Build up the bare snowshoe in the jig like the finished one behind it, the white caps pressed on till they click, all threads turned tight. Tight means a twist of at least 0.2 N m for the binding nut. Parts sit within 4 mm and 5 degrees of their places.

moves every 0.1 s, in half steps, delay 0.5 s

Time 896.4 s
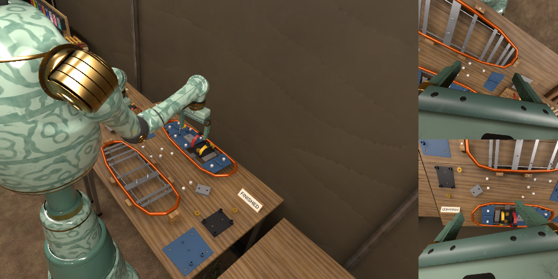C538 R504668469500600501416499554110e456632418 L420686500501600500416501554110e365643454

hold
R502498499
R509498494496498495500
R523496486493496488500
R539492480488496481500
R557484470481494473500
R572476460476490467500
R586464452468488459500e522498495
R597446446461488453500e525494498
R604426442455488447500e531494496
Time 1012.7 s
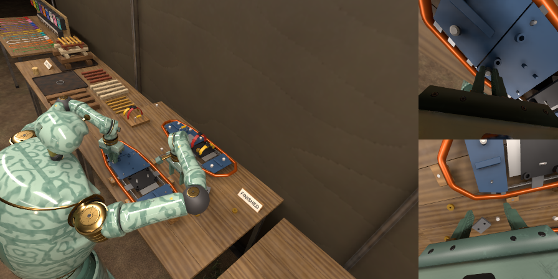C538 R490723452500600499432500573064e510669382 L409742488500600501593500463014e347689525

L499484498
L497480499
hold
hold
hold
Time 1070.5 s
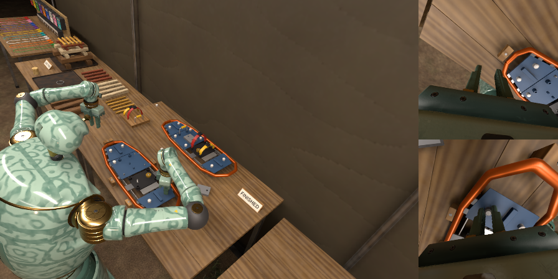C538 R480742448500600500492500400015e512691382 L376722532500600501593501463029e307684515

R503482497500496500500
R510464494502490499500
R531458481502474499500
R552464468500456500500
R571478458500440500500
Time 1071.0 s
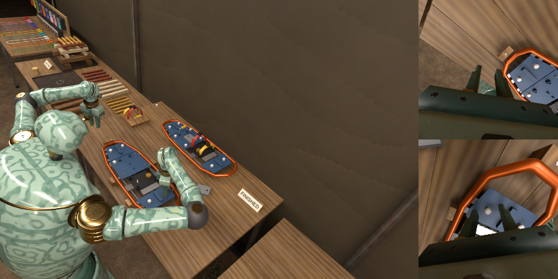C538 R480742448500600500492500400044e512691382 L376722532500600501593501463029e307684515

R583490453500430500500
R585498450499426498500
R585506450499426498500
R579528455500432500500
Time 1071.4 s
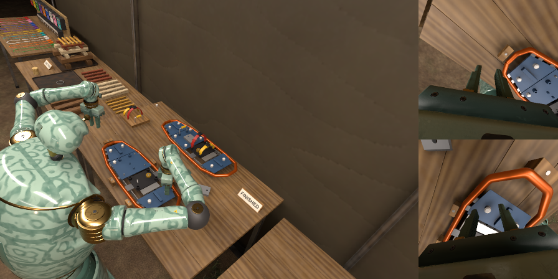C538 R485735445500600501505501400044e513685376 L376722532500600500593501463029e307684515

R572546460500438500500
R557548466499452498500
R538536476499466498500
R519520488499482498500
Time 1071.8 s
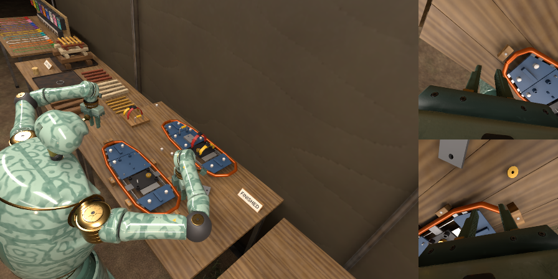C538 R502733435500600501553501415044e513682362 L376722532500600500593501463029e307684515

hold
hold
R498498501502500499500
hold
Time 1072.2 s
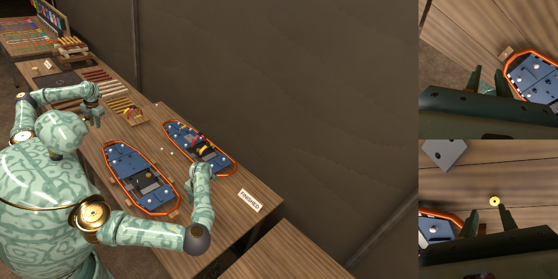C538 R516742428499600500582501443044e513685355 L376722532500600501593501463029e307684515

hold
R499514498
R499528498
R499534498
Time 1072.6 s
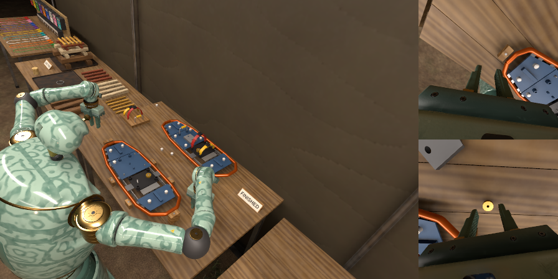C538 R518744427500600500585500447044e513685354 L376722532500600501593501463029e307684515

R498530501
R497518499
R499506498
hold
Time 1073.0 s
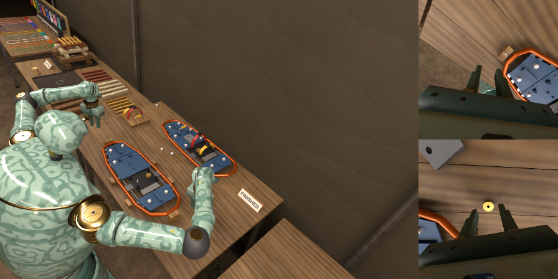C538 R518746427500600501585500447044e513686354 L376722532500600501593501463029e307684515

hold
hold
R500500500500500500460
R500500500500500500460
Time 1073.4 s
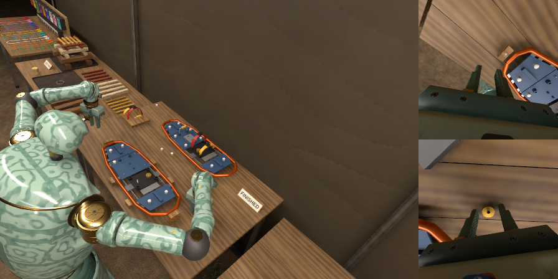C538 R517751427500600501585500447044e513688354 L376722532500600501593501463029e307684515

R498500501500500500461
hold
R497488499500498500500
R496468500
R485446506500488500500
